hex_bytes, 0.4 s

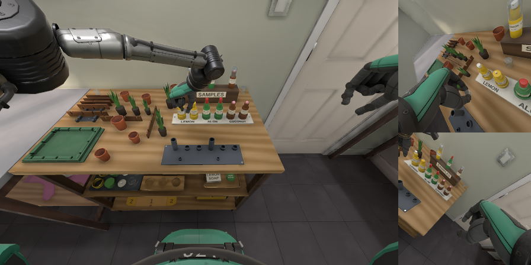R 370 192 259, 0 100 0, -18 0 98, 10, tips 15 29 125, 15 65 125, 6 43 74, -10 40 66, -21 39 59. L -56 332 416, -1 100 -1, 90 0 -44, 2, tips 15 -35 124, 16 -60 126, 7 -44 66, -10 -41 59, -22 -41 53. Base. Head 0 42. Camera 464, 0 75 66, 100 0 0

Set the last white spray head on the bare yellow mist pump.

800800800800800800E47800800800800800800800800800800800800800800800BB476C7B47FC8017E7FFF800800800800800800800800800800800800800800800800800800800800
